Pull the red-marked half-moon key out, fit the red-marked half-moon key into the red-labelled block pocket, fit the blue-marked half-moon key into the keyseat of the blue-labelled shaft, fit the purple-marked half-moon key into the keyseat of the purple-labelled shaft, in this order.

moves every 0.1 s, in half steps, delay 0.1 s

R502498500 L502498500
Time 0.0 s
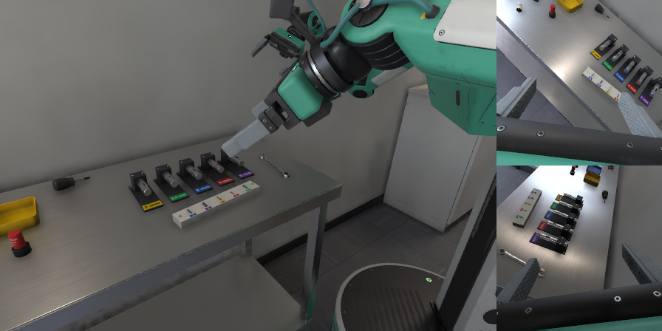C527 R514536502433552447426459553110e617563562 L496537355431565533533488594110e592508265

hold
L496496503502500502500
L487492508505498505500
L477486511509496509500
R502500502 L470482514514496512500
L462478519516496516500
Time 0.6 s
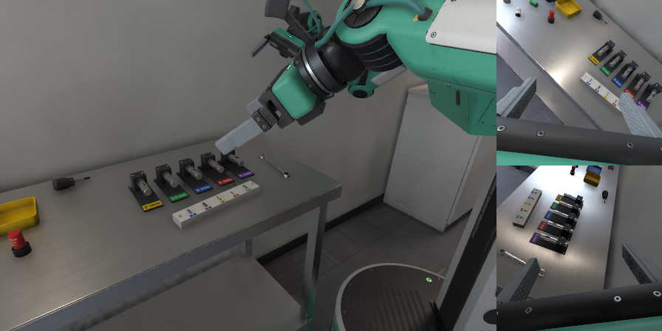C527 R514536502433553447426459553110e617563562 L493535356429561534532486594110e590510265

L455472527521496519500e471522510
L450468533523498523500e467524513
L449462540526500525500e460524518
L452462547530502524500e458528520
L453456555532506526500e453532525
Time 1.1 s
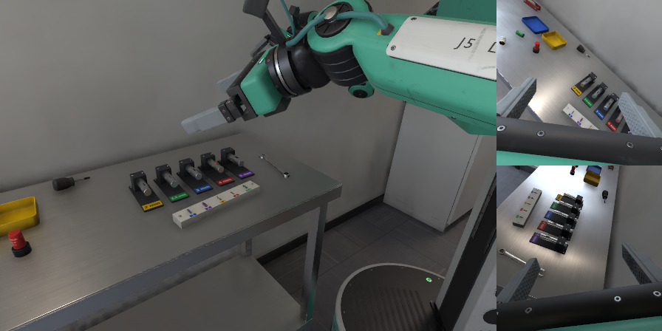C527 R514536502433553447426459553110e617563562 L480528364419540542534474590110e582515268

L461458566532512526500e451532527
L469460577532518524500e446532532
L478462586529524522500e445534536
L489470596525530521500e441530541
L503478607521538517500e440528545
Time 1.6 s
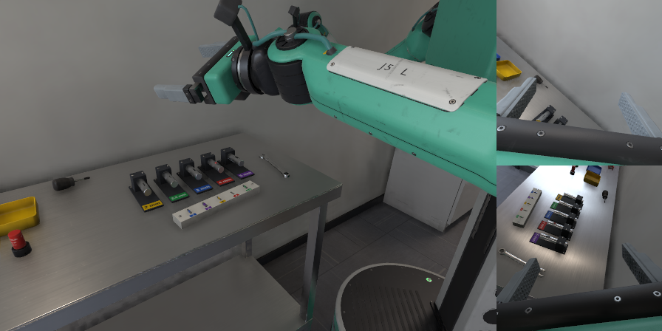C527 R514536502434553447426459553110e617563562 L469518382420507560552458575110e569523276

L518492615516544514500e440528549
L529508619509546509500e439522553
L540524622501548504500e439520557
L549540620492550501500e440516561
L558564623481554497500e437510568
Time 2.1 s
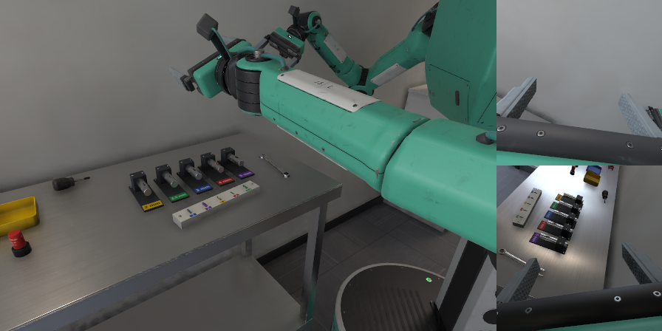C527 R514536502434553447426459553110e617563562 L473518412448491585579458544110e554529289

R502498500 L558582613473552492500e439508571
L554592595464544491500e445506570
L550604580456538490500e449502570
L542612565450530489500e451494570
L531614548444522490500e455490569
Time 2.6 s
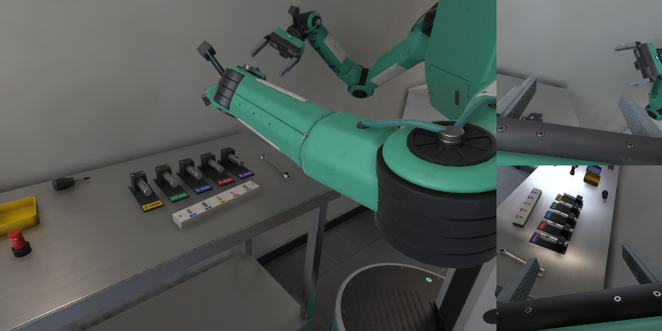C527 R514536502434553447426459553110e617563562 L487540441490519598590459517110e539532307

L519612532441514494500e459488568
L506606517441508496500e463488568
L495596505441502498500e467488567
L485584496444494502500e473490562
L478570489449490507500e476486558
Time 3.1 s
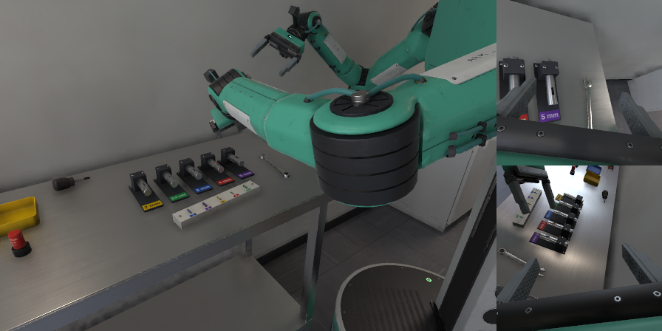C527 R514536502433553447426459553110e617563562 L491568450505561579589462524110e529529324

L473558484453488509500e479486553
L469542482459486512500e483488549
L469532482463486511500e486488544
L471522482469486512500e488488540
L475514483475486512500e491494534
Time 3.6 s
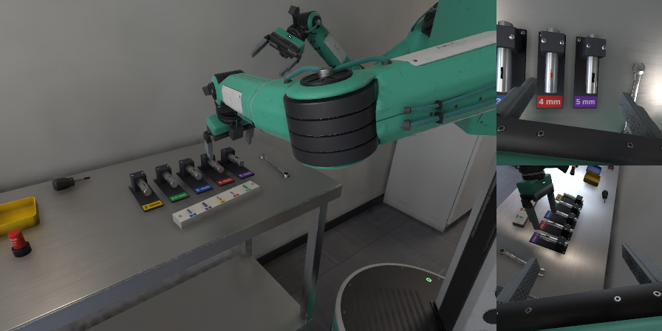C527 R514536502433553447426459553110e617563562 L483585446492590543587485547110e524526337

L482510486481490511500
L486504490487494508500
L491500493495496505500
L497500496498498502500
hold
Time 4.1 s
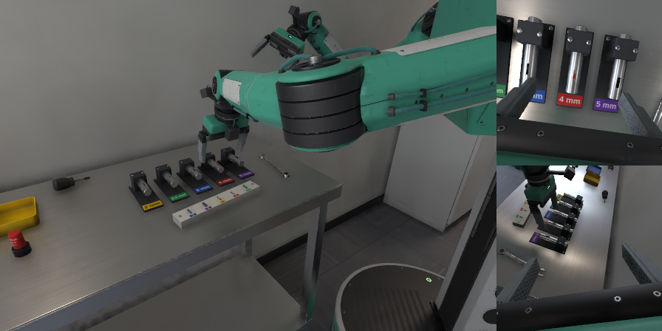C527 R514536502433552447426459553110e617563562 L478588444482594527583500556110e522524343

hold
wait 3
L504496497
L503494495
hold
L502498498
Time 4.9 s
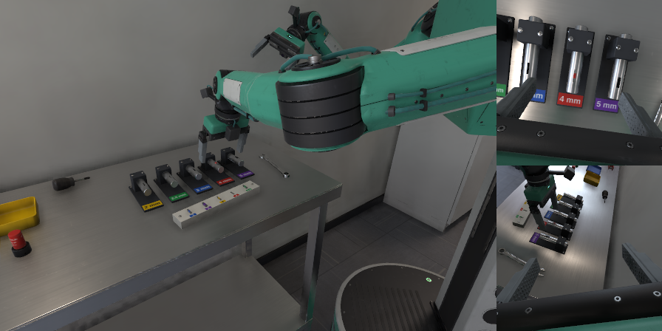C527 R514536502434552447426459553110e617563562 L479588443482594527583500556110e522523342

hold
L502500500500500500460
L496502503500500500460
L489506508500498500460
L482512515500498500460
L478518519500500500460
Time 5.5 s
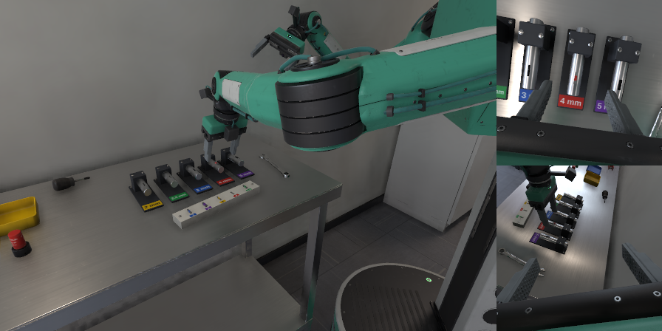C527 R514536502433552447426459553110e617563562 L477588444482595527583500556064e522524344

L482522515500500500472
L491522507
L496516501
L500508498
L502502498
